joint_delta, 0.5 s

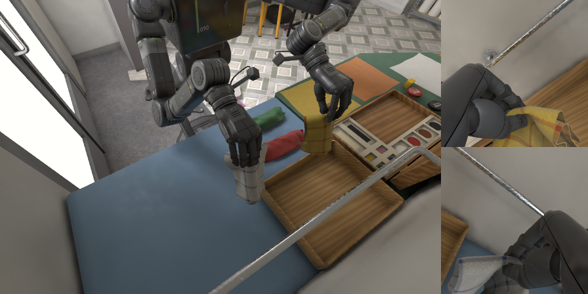R joints 43 13 -13 109 2 -84 19, 613 -203 232, 45 -3 -89, 89 -6 45, 0, tips 15 37 125, 21 51 126, 4 49 126, -13 47 121, -27 49 109. L joints 88 29 -83 103 24 -74 76, 614 57 231, 45 -4 -89, -89 6 -45, 0, tips 16 -37 126, 22 -53 126, 3 -50 127, -13 -47 122, -28 -49 109. Torso joints 266. Base. Camera 804 -398 663, -50 28 -82, 52 85 -2

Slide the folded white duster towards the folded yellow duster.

R501499499494499504500500t501510497i499494498m500497498r500500500 L499500499495501505498500t501479492i498511496m501508496r500500500l500499500 B499499500
